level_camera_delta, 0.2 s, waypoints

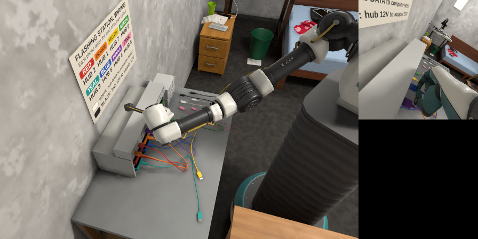R -93 824 670, -17 98 5, 29 0 96, 0, tips 15 38 106, 19 52 109, 7 45 63, -10 43 56, -22 42 51. Base. Camera 1768, 0 76 65, 100 0 0

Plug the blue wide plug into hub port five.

R494498504497500502500t506520486i505480483m500500500r500500500l500500500 B500500500
